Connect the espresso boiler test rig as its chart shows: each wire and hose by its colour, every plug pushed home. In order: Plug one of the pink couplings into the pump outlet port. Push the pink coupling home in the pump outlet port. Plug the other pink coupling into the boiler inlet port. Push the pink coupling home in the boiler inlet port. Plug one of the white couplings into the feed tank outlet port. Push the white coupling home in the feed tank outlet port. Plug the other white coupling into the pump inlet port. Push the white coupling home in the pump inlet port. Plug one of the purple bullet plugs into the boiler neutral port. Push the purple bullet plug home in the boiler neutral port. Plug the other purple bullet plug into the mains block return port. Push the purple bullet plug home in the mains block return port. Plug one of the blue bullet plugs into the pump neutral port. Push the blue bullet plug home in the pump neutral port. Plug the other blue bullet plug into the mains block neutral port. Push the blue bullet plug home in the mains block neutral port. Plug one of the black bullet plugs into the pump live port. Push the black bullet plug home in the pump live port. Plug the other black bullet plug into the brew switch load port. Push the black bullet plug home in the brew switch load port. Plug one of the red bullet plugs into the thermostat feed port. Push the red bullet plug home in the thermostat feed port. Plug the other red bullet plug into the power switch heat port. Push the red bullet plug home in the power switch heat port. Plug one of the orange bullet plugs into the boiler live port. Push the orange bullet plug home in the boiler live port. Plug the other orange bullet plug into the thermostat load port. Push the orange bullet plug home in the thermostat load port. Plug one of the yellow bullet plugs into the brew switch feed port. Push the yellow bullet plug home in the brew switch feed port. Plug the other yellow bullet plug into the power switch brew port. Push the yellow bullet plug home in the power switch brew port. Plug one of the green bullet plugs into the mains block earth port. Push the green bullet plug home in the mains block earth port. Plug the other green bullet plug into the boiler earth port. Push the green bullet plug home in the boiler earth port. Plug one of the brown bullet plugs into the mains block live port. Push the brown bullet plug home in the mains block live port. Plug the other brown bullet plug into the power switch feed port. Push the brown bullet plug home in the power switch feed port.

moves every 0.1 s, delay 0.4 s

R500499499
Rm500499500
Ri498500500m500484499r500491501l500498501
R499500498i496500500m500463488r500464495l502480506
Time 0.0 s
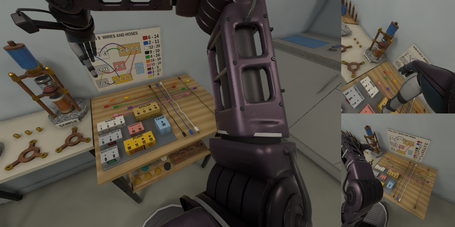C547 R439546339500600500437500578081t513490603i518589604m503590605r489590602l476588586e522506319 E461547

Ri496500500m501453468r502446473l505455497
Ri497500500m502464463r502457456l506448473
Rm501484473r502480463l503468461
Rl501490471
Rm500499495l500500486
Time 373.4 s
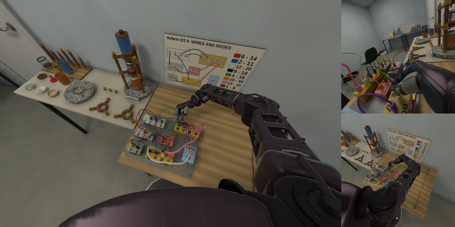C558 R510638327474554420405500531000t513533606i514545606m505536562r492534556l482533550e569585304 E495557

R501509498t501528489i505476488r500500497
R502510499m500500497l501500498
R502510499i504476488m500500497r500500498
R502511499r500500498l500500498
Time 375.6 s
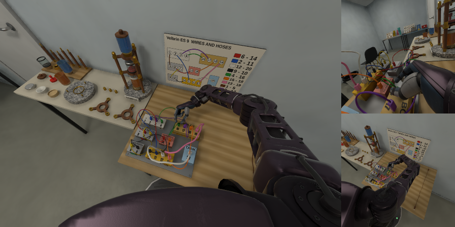C558 R510639327474554420405500530008t513525604i513553605m506536560r492534553l482533549e568585304 E495557

R503480510515500495500
R502479507517500494500t500499500e522473500
R501477505518500494500
R501476503518500495500
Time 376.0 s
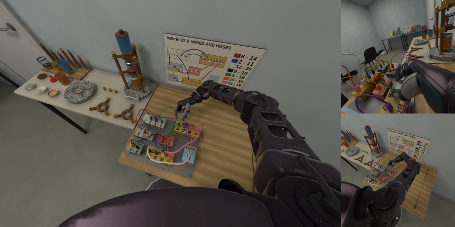C558 R511635331475557422405500530013t512522604i513558605m506536562r492534555l482533550e568582305 E495557

R500476502517500495500
R500477501517500495500
R499477501518500494500
R507481498514500496500
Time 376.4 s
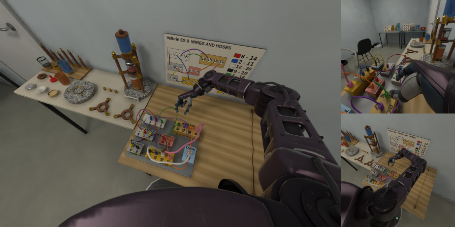C558 R513628335480574436405500530015t512520604i513559605m506536562r492534556l482533550e576573305 E495557

R522488494
R538494489500500500500e526493479
R548495486497500501500e527493477
R553496485496500501500
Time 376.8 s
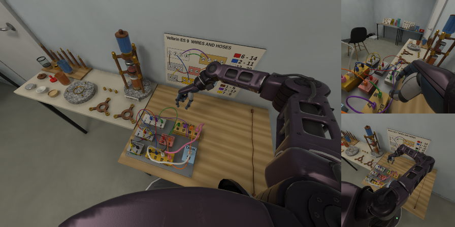C558 R513619337485588455405500530015t512520604i513559605m506536562r492534556l482533550e583564303 E495557

R557497484495500501500
R558498482495500501500
R558499480496500501500
R554500475496500501500
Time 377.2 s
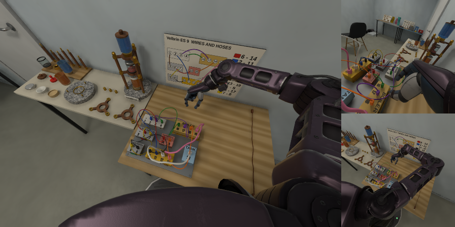C558 R526616334486590459405499531015t512520604i513559605m506536562r492534556l482533550e593560296 E495557

R549500467496500501500
R542500458495499501500
R535500451496499501500
R529500447496500501500
